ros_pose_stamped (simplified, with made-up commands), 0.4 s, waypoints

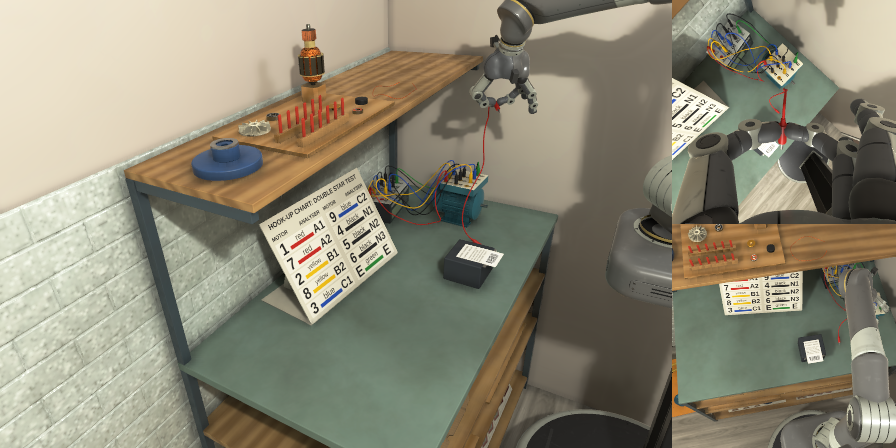R 521 -209 468, 22 -34 -91, -80 -60 3, 3, tips 0 -15 157, 30 95 176, 0 11 159, -30 95 176. Base. Camera 160 1200 910, 47 -73 -49, -86 -51 -6
pose: {position: {x: 0.5207, y: -0.2091, z: 0.4680}, orientation: {x: 0.875, y: -0.436, z: 0.179, w: 0.107}}
gripper: {position: 0.0027}
thumb: {thumb_x: 0.0000, thumb_y: -0.0153, thumb_z: 0.1566}
index: {index_x: 0.0303, index_y: 0.0953, index_z: 0.1759}
middle: {middle_x: 0.0000, middle_y: 0.0106, middle_z: 0.1595}
ring: {ring_x: -0.0303, ring_y: 0.0946, ring_z: 0.1761}
base: {forward: 0.0000, left: 0.0000, turn_left: 0.000}

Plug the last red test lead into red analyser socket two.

pose: {position: {x: 0.5222, y: -0.2167, z: 0.4344}, orientation: {x: 0.864, y: -0.432, z: 0.223, w: 0.129}}
gripper: {position: 0.0000}
thumb: {thumb_x: 0.0000, thumb_y: -0.0018, thumb_z: 0.1480}
middle: {middle_x: 0.0000, middle_y: -0.0130, middle_z: 0.1435}
ring: {ring_x: -0.0303, ring_y: 0.0943, ring_z: 0.1762}
base: {forward: 0.0000, left: 0.0000, turn_left: 0.001}
